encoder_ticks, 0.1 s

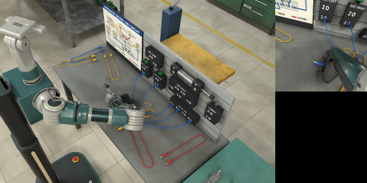R joints 78 38 -121 112 11 -51 133, 496 -11 -4, 7 42 -90, 99 -15 0, 2, tips 18 34 106, 19 58 108, 6 43 74, -10 40 66, -21 39 59. Torso joints 680. Base. Camera -75 -921 1277, 41 53 -74, 79 -61 0
2937,2476,676,3325,2175,1467,3560,2,18,34,106,19,58,108,6,43,74,-10,40,66,-21,39,59,680,0,0,2048

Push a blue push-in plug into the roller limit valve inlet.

2928,2473,675,3317,2169,1470,3562,0,18,38,104,20,53,105,6,43,72,-10,40,64,-21,39,57,680,0,0,2048
